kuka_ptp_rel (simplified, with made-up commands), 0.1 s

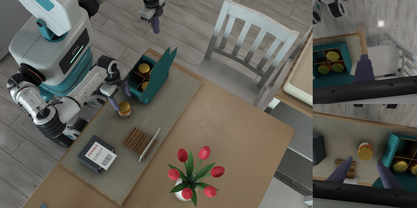R joints 121 23 -100 114 -75 83 -86, 396 -54 138, 21 -2 -98, 10 99 0, 76. L joints 126 74 -96 122 -73 102 -137, 370 324 187, 17 -2 -98, 10 99 0, 0. Torso joints 202. Base. Camera 767 -545 1428, -16 38 -91, 89 45 3

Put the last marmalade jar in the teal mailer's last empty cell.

R: PTP_REL {A1 -1.34, A2 -0.12, A3 -1.06, A4 0.91, A5 -1.88, A6 -1.21, A7 1.02}
